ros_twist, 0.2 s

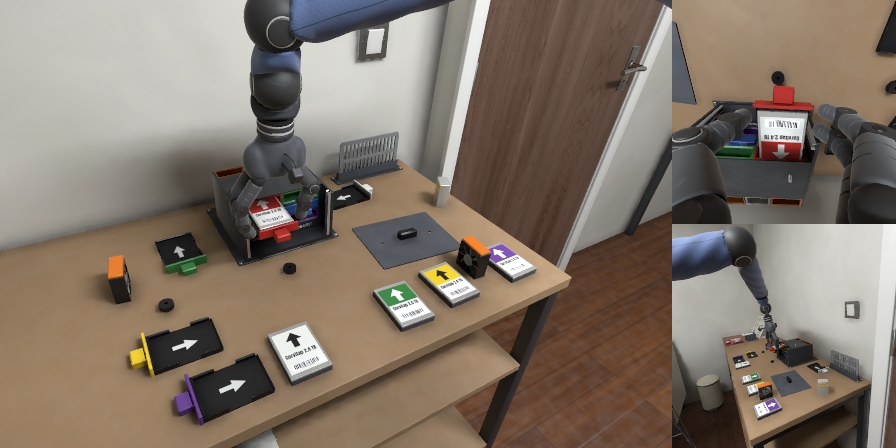R 844 -4 917, 12 -1 -99, 3 100 0, 85, tips 0 -54 176, 15 54 178, -15 52 178. Base. Camera 187 274 1388, 70 -44 -56, -51 -86 4

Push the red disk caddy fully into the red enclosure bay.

twist: {linear: {x: 0.000, y: 0.000, z: 0.000}, angular: {x: 0.00, y: 0.00, z: 0.00}}
gripper: {position: 0.088}
thumb: {thumb_x: 0.000, thumb_y: -0.001, thumb_z: 0.005}
index: {index_x: 0.000, index_y: 0.000, index_z: 0.000}
middle: {middle_x: 0.000, middle_y: 0.000, middle_z: 0.000}
cmd_vel: {linear: {x: 0.000, y: 0.000}, angular: {z: 0.00}}
